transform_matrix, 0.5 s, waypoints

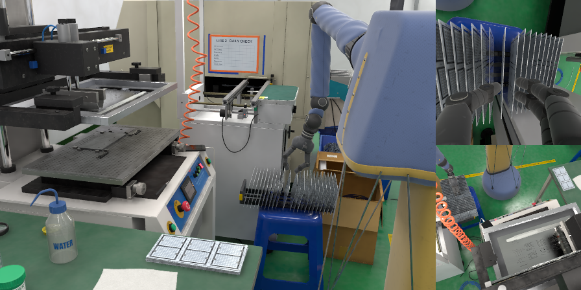R 290 -644 639, 33 -2 -95, 94 -5 33, 28, tips 0 -26 177, 15 24 178, -15 24 178. Camera 400 1358 1413, 13 -94 -32, -99 -14 1
matrix: 0.058 0.944 0.326 0.290 0.998 -0.055 -0.019 -0.644 0.000 0.326 -0.945 0.639; gripper: 0.028; thumb: 0.000 -0.026 0.177; index: 0.015 0.024 0.178; middle: -0.015 0.024 0.178

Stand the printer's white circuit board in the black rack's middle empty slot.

matrix: 0.052 0.883 0.467 0.254 0.999 -0.049 -0.019 -0.644 0.006 0.467 -0.884 0.728; gripper: 0.048; thumb: 0.000 -0.036 0.177; index: 0.015 0.034 0.178; middle: -0.015 0.035 0.178
